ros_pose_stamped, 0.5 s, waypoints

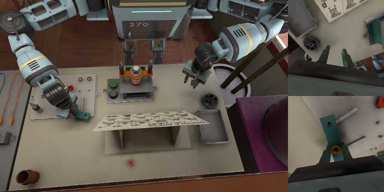R 480 -394 38, 0 0 -100, -95 30 0, 32. L 400 183 143, 0 0 -100, -64 -77 0, 39. Base. Camera 808 -98 866, -44 6 -90, 7 100 4
right_pose: {position: {x: 0.4799, y: -0.3936, z: 0.0375}, orientation: {x: 0.592, y: -0.806, z: -0.002, w: 0.001}}
right_gripper: {position: 0.0318}
left_pose: {position: {x: 0.3996, y: 0.1833, z: 0.1431}, orientation: {x: 0.940, y: -0.340, z: 0.002, w: 0.000}}
left_gripper: {position: 0.0388}
base: {forward: 0.0000, left: 0.0000, turn_left: 0.000}

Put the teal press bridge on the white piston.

right_pose: {position: {x: 0.4519, y: -0.2514, z: 0.1814}, orientation: {x: 0.647, y: -0.762, z: -0.002, w: -0.001}}
right_gripper: {position: 0.0000}
left_pose: {position: {x: 0.3995, y: 0.1837, z: 0.1431}, orientation: {x: 0.940, y: -0.340, z: 0.002, w: 0.000}}
base: {forward: 0.0000, left: -0.0001, turn_left: 0.000}
